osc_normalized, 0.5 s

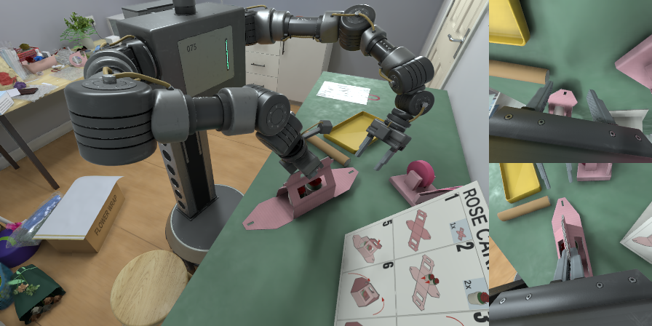R 551 -51 129, 21 54 -81, 93 -36 0, 3. L 640 183 59, -17 -47 -87, 93 -36 0, 65. Base. Camera 726 -519 585, -49 56 -67, 76 65 -2

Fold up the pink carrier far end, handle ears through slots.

[0.000, 0.000, 0.000, 0.000, 0.000, 0.000, 0.93, -0.071, -0.112, -0.152, 0.000, 0.015, 0.000, 0.65, 0.000, 0.000, 0.000]
